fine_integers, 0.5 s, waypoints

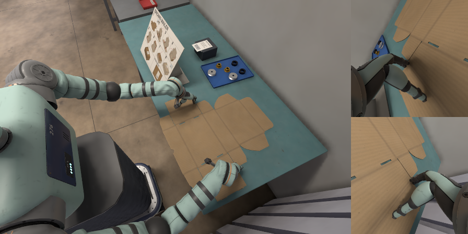R 583 -208 798, -11 -12 -99, 98 12 -13, 81, tips 13 -10 103, 18 89 104, 3 91 105. L 569 215 798, -12 11 -99, -99 5 13, 81, tips 13 11 103, 17 -89 104, 3 -91 105. Base. Camera 323 -265 1589, 17 47 -87, 92 -39 -3
58346,-20808,79846,-20643,-23476,2569,8060,1279,-1049,10325,1754,8914,10420,325,9083,10470,56932,21486,79824,21391,-22737,-2568,8060,1279,1055,10323,1742,-8871,10436,305,-9054,10460,0,0,0

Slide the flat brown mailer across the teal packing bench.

50577,-21230,79609,-20816,-23163,2661,8060,1258,-1031,10331,1784,8896,10429,396,8655,10560,50089,21136,79602,21066,-22859,-2718,8060,1270,1032,10331,1783,-8905,10426,386,-8591,10550,0,0,0
